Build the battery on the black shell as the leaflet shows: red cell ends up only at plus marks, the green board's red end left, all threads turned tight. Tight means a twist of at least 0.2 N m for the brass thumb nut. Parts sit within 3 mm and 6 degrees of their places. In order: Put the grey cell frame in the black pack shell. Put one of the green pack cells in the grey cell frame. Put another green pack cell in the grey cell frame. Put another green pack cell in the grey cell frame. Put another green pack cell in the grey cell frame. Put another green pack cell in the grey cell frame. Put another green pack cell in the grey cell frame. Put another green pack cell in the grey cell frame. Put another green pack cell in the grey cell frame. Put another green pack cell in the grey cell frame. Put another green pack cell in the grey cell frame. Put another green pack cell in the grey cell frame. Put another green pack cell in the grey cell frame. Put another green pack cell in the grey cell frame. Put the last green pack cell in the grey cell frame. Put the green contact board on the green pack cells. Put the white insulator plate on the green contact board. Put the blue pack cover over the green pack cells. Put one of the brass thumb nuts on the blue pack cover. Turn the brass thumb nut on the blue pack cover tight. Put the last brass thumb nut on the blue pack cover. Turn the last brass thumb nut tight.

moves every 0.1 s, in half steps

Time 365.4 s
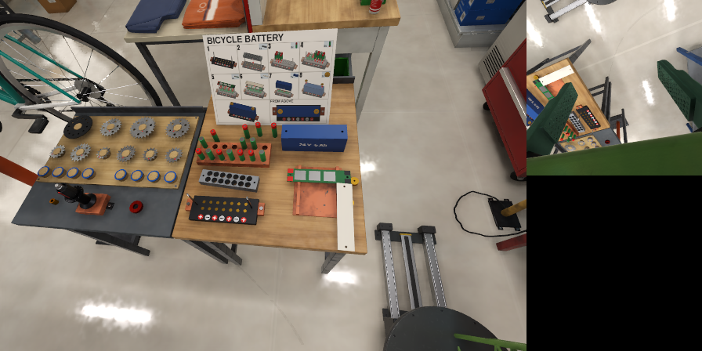C561 R549563210500600500476500403104e620411192

hold
B500500497
B500501488
B500502475
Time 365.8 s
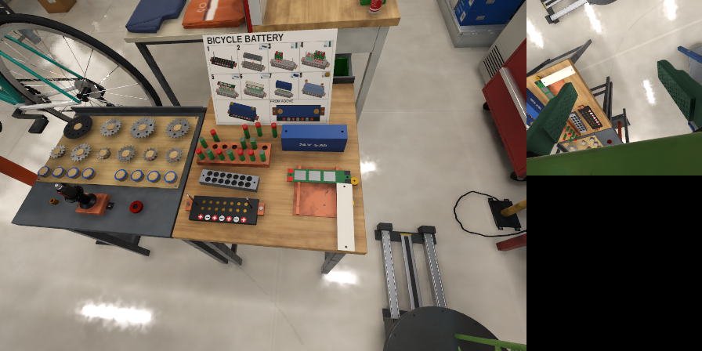C561 R549563212500600500474500404104e620411192

B500503462
B500503451
B500504441
B499505434
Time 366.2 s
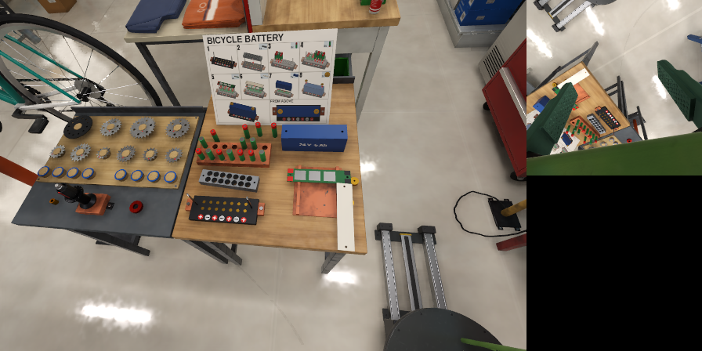C561 R554563226500600500459500409104e621411194

B499505428
B499505425
B498505423
B498506423
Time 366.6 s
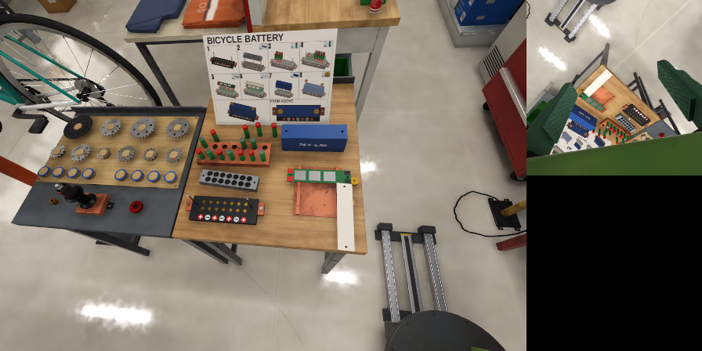C561 R565563242500600500440500420104e623411197

B498505426
B498504432
B498504439
B498503447
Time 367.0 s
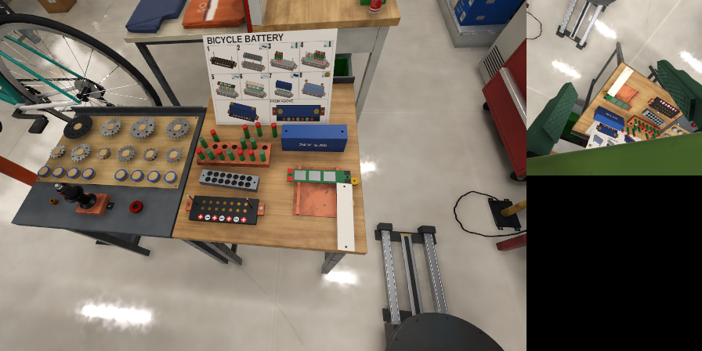C561 R577563254500600500426500432104e626411199

B498503457
B499502469
B499501482
hold
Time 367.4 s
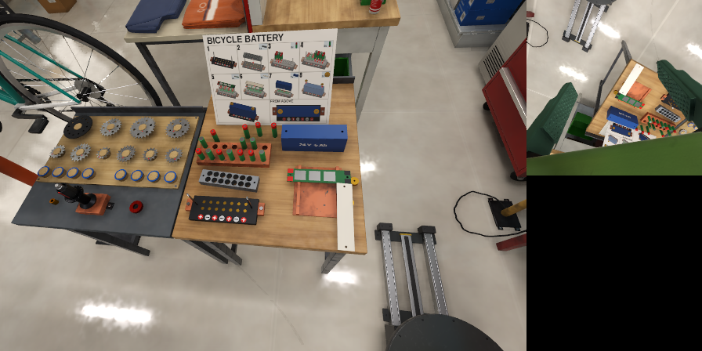C561 R584563259500600500420500440104e628411200

hold
hold
hold
hold
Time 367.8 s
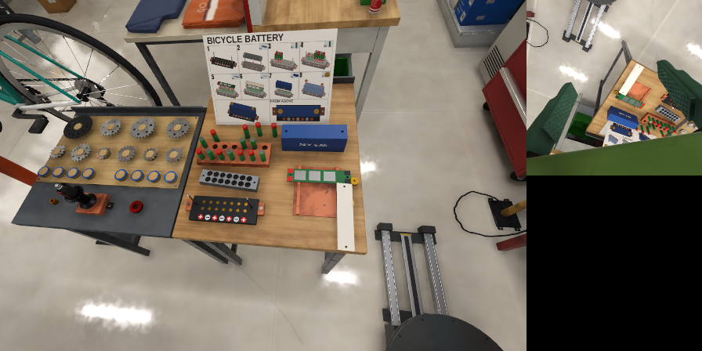C561 R584563259500600500420500440104e628411200

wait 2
R500502500
R500510500e500510500
R500520500e501522498
R500530500e502532497
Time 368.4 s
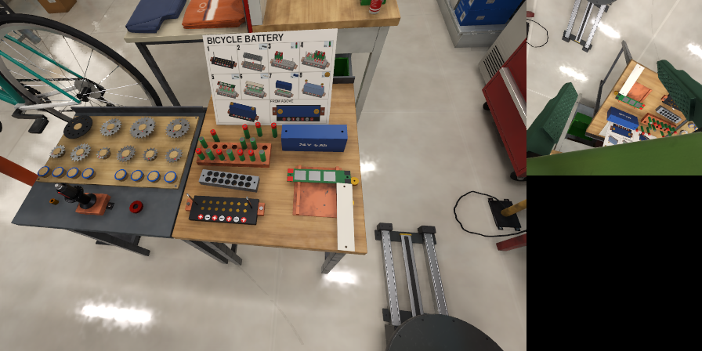C561 R584566259500600500420500440104e627413200

R500536500e501538498
R500544500e498542503
R500552500e493542510
R500550500e494542508
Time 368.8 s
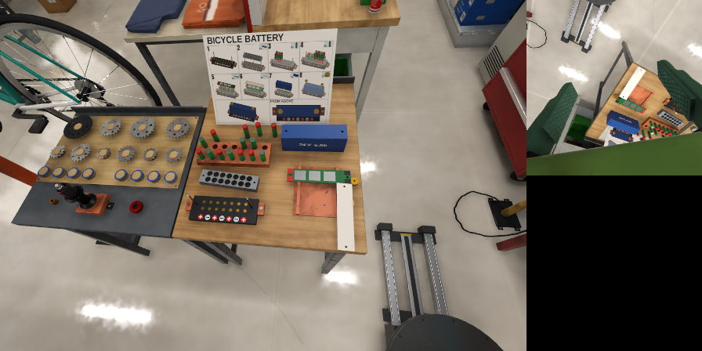C561 R584575259500600500420500440104e627422201

R500544500e499542502
R500540500e501542498
R500542500e501542498
R500542500e500542500
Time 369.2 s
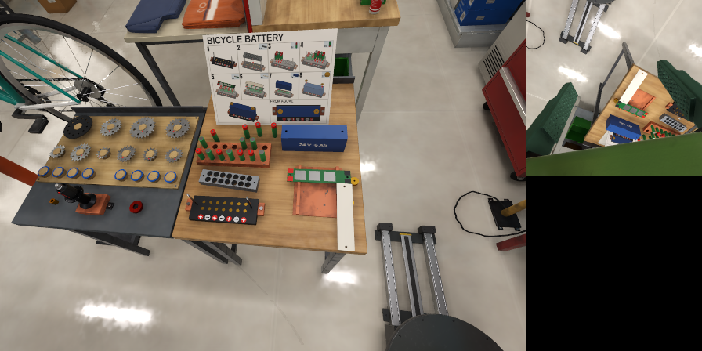C561 R584585259500600500420500440104e626431201

R500540500e501540498
R500542500e500542500
R500544500e499542502
R500542500e500542500
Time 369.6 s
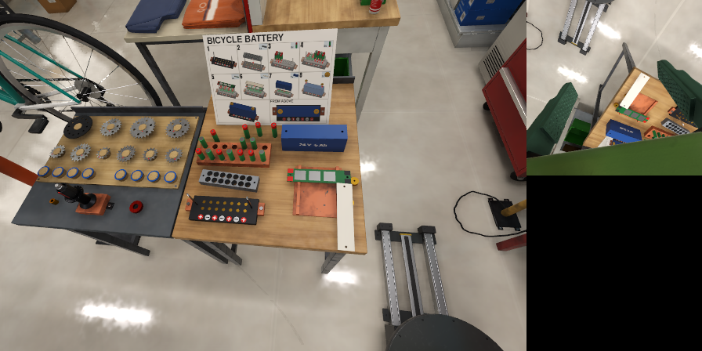C561 R584594259500600500420500440104e626440202

R500538500e502542497
R500540500e501542498
R500544500e499542502
R500542500e500542500
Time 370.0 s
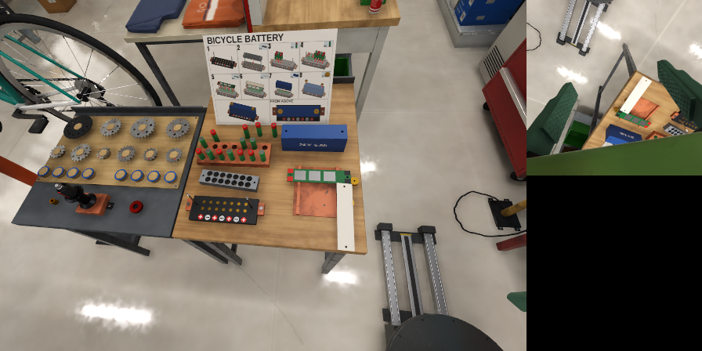C561 R584602259500600500420500440104e626449202

R500540500e501542498
R500540500e501542498
R499542502e500542500
R500540500e501542498
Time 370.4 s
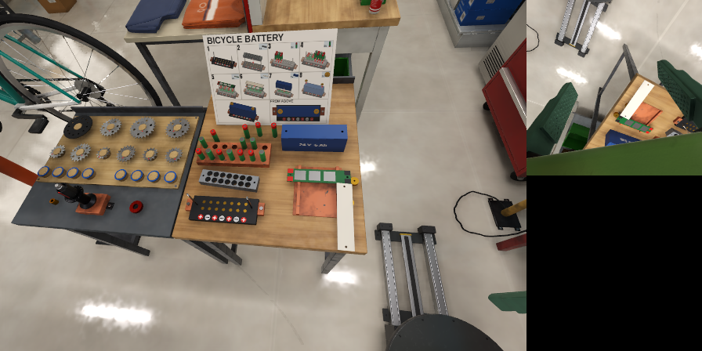C561 R584612259500600500420500440104e626458202

R500542500e500542500
R500542500e500542500
R500542500e500542500
R500540500e501542498
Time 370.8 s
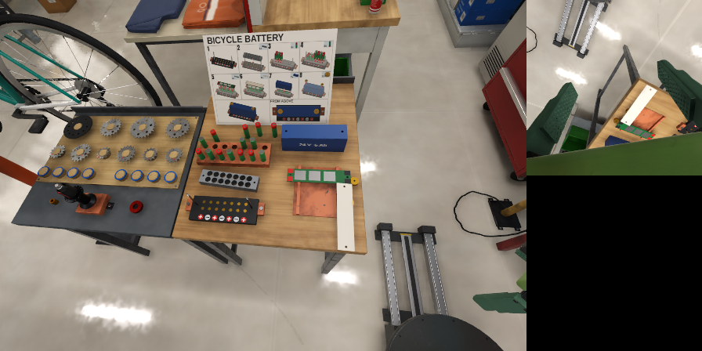C561 R584621259500600500420500440104e626467201

R500536500e504542493
R500526500e508538488
R500516500e506526492
R500508500e501510498
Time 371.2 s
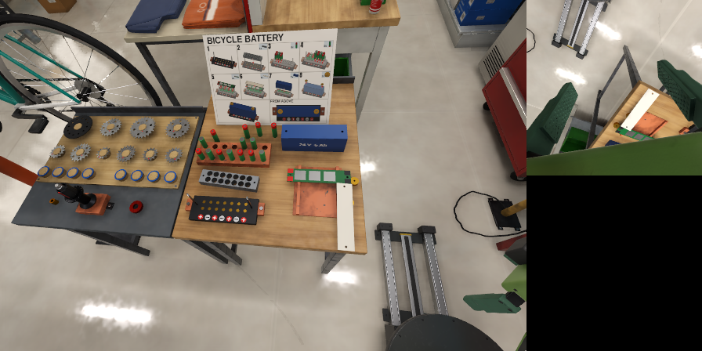C561 R584627259500600500420500440104e628475200

hold
hold
hold
R500502500
hold
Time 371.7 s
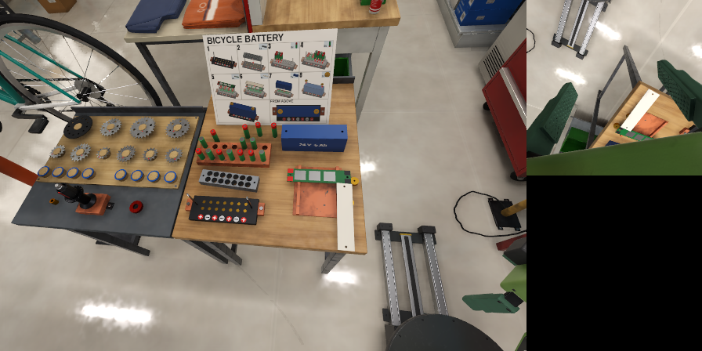C561 R584627259500600500420500440104e628475200

R491502503500496500500
R477504509500492500500
R454508522500486500500
R433512532500478500500
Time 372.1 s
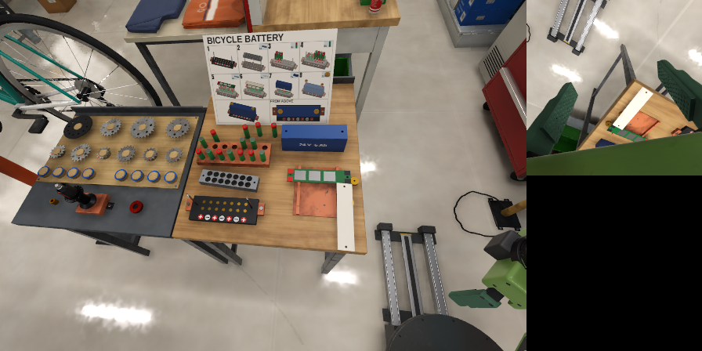C561 R579628261500600500424500435104e624475204

R415516542500470500500
R406516543500466500500
R402516546499466502500
R400516546499466502500
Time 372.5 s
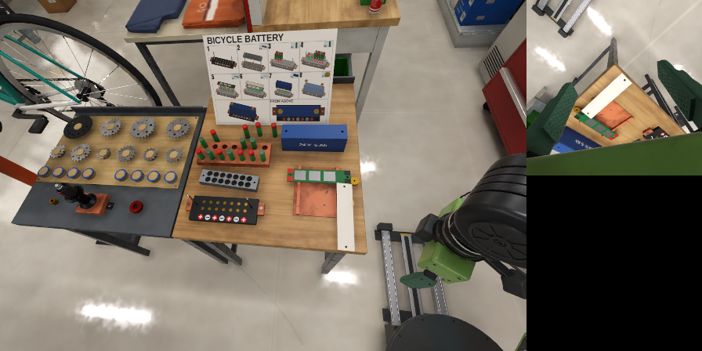C561 R557632272501600499444500417104e609478218

R401518547502466501500
R400518546502466501500
R401516547501468503500
R401516547499468502500
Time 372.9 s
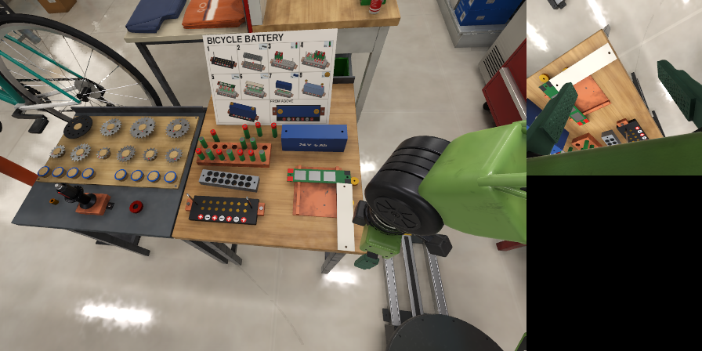C561 R535635282500600500466500406104e593484229

R401516547500466500500
R400516546502466501500
R401516547501466503500
R402516546501466503500
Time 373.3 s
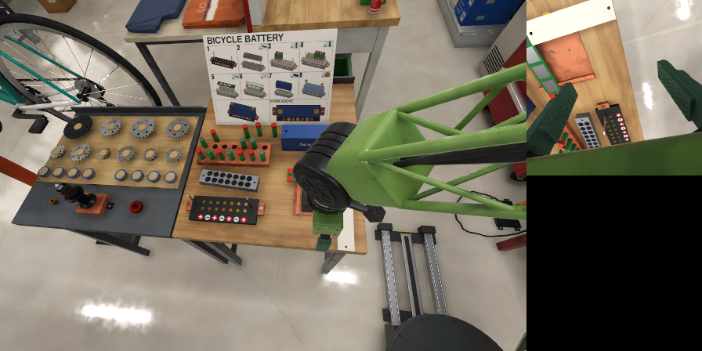C561 R517638291501600500488500401104e577491239

R401518547502466501500
R402516546502466501500
R400516546499468502500
R400516546499468502500
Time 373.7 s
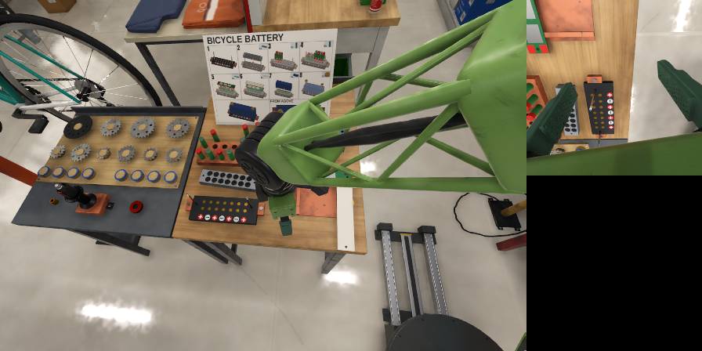C561 R493642302500600499516499401104e562500248

R401516547502466501500
R402516546502466501500
R402516546502468501500
R405516545501468503500
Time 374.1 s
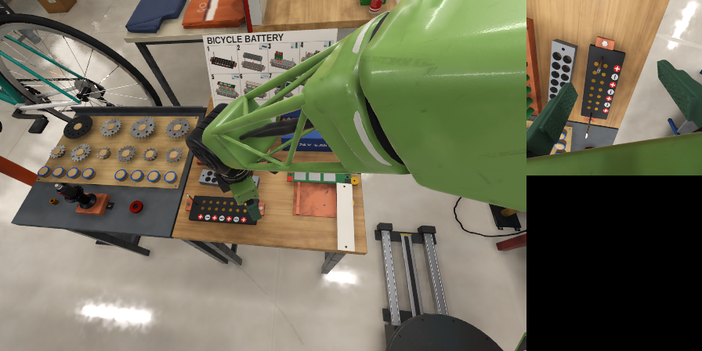C561 R471645312501600500540500408104e548512255

R420514538501472503500
R436512532500478500500
R457508522500484500500
R472504513502490501500
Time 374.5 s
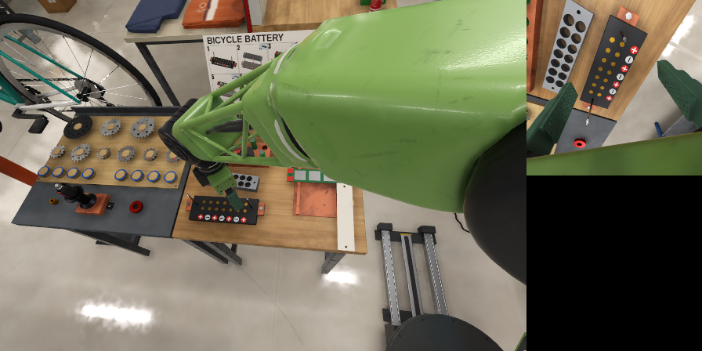C561 R460647317501600499553499415104e538521261

R487500506
hold
hold
R500500500
hold
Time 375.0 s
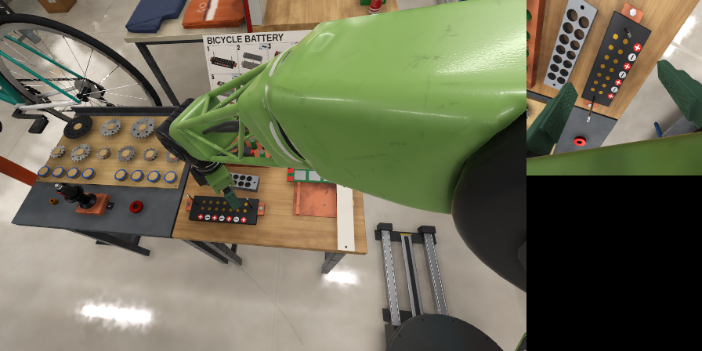C561 R458648318500600500554500416104e537522261

hold
R498506506500506500460
R496514517500516500460
R491528532500528500460
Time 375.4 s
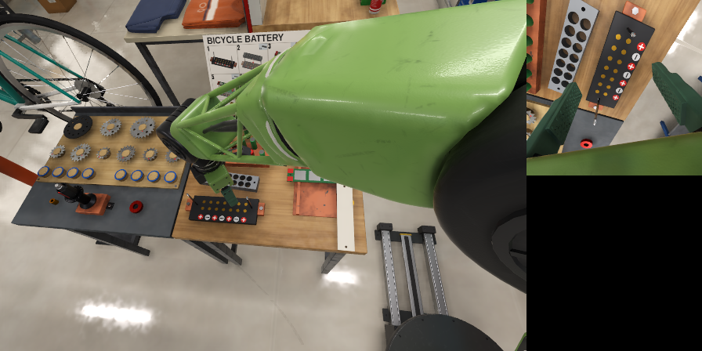C561 R457649320500600500550500413091e536524262

R486538546499542502470
R483550558499554502500
R481556564500560500500
R480556563500560500500
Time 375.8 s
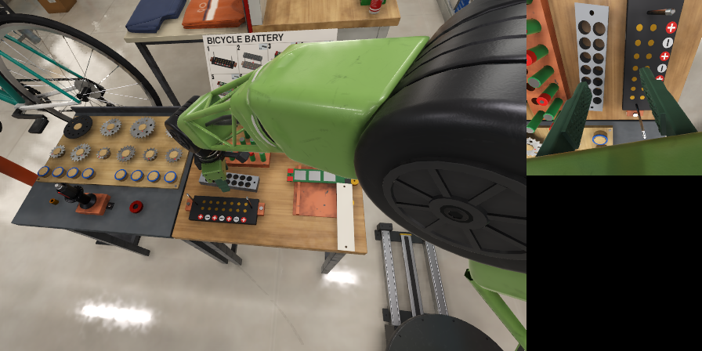C561 R453660333500600499509499400061e531534272

R481552557502554501500
R487546544502542501500
R490542529502528501500
R494530516500516500500
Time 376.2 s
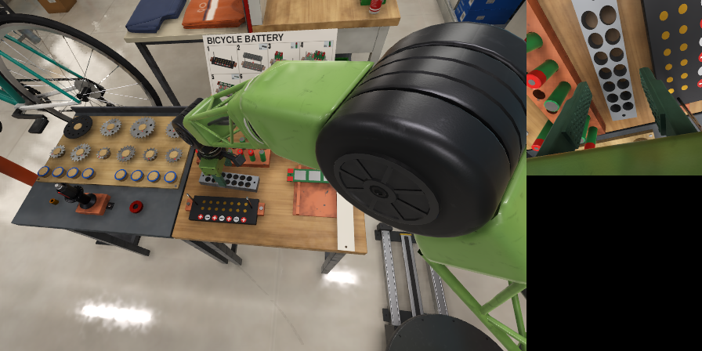C561 R451670342500600500481500402061e526544279

R498516506
R499508502
R500504500
hold
hold
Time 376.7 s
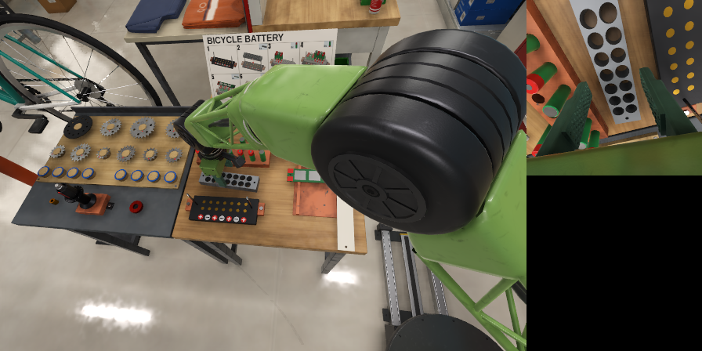C561 R450672342500600500480500402061e526546280

R500500500
hold
R500502500
R500512500
R500524500
R500530500
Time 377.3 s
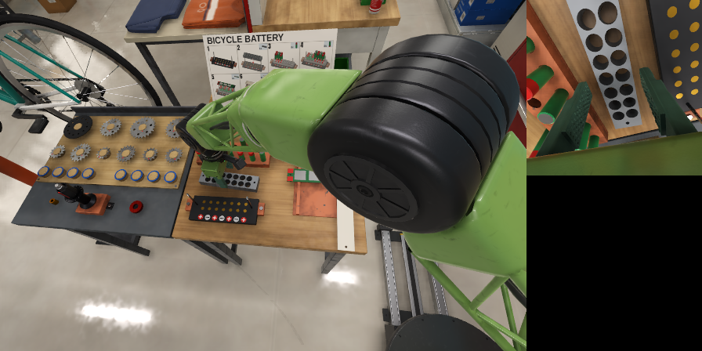C561 R450675342500600500480500402061e525547281

R500528500
R500528500
R500528500
R500524500
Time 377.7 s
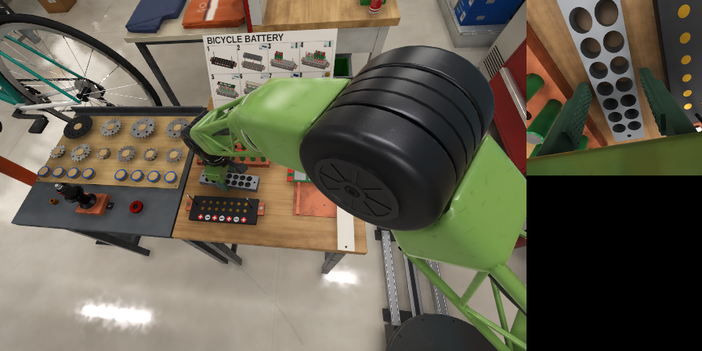C561 R450680342500600500480500402061e523550282

R501518498
R501510498
R500504500
hold
R500500500502500501477
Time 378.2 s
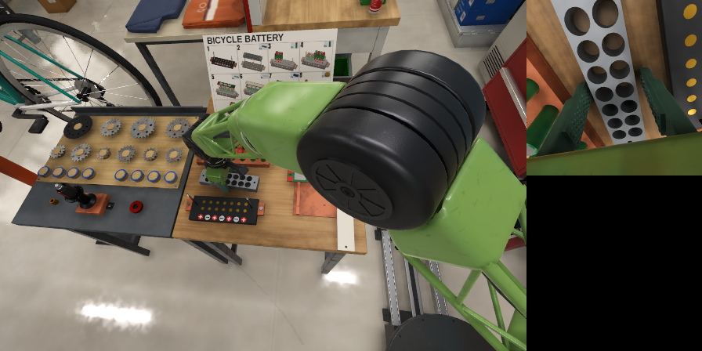C561 R450683342500600500480500402061e523551283

hold
R500500500500500500500
hold
hold
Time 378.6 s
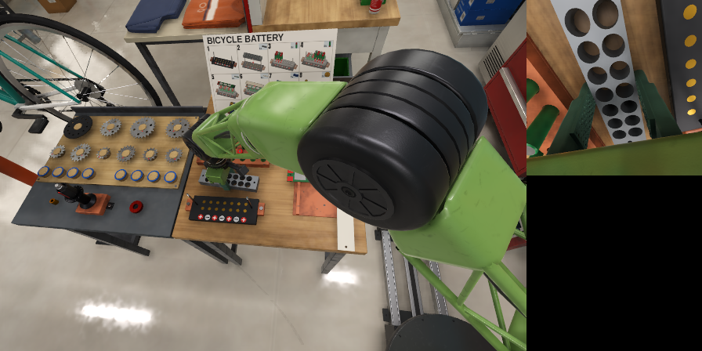C561 R451683342499600500480500402047e523551283

R500500500
R500494500
R500480500
R500456500
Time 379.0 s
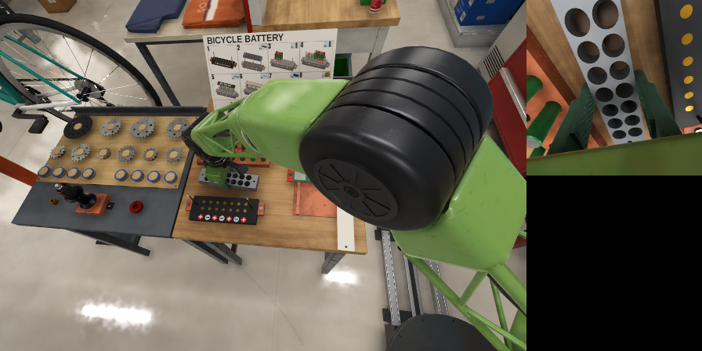C561 R450680342500600500480500402047e523550282

R500426500
R499408490
R496402473500498500500
R494414448500494500500
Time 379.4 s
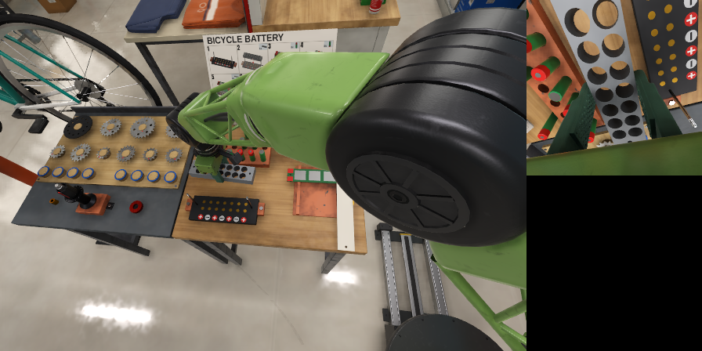C561 R450661338499600501481500402047e528541277

R492440422500490500500
R490466414498488499500
R490486424498490499500
R494500448498494499500
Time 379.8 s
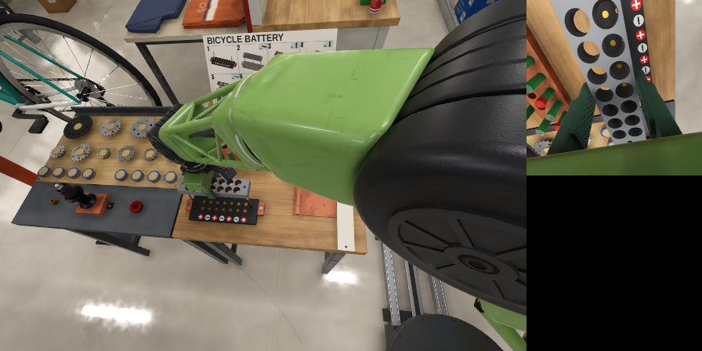C561 R448655321500600500488500401047e529531265

R497512472
R498514492
R501508498500500500500
hold
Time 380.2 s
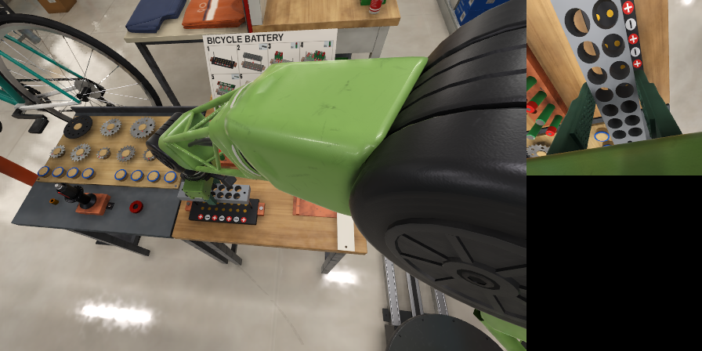C561 R448657319500600500489500401047e528531264

R500502500
hold
hold
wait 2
R502502501
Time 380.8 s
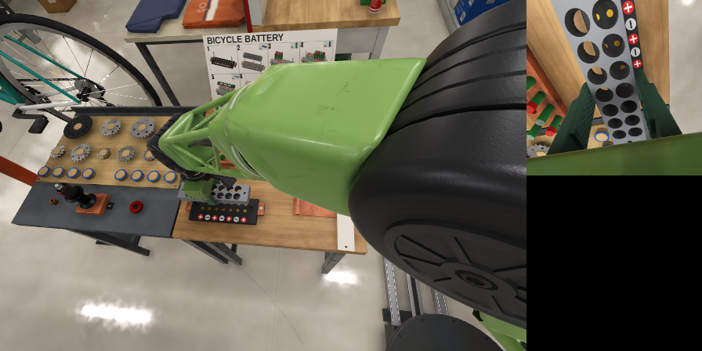C561 R448657319500600500489500401047e528531264

R502506501502498501500
R500510500
R501510498
R500510500
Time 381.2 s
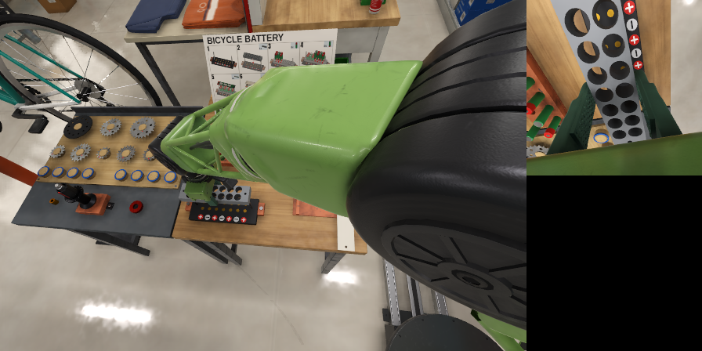C561 R448659319499600501490501401047e528532264

R500510500
R500512500
R500512500
R500508500
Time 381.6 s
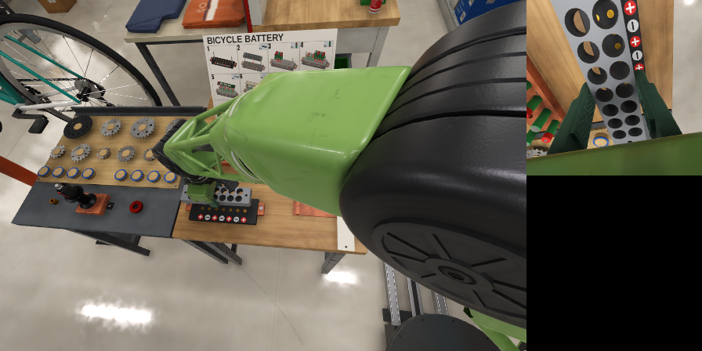C561 R448661319499600501490501401047e527533265

hold
R500500500
hold
hold
R500510500
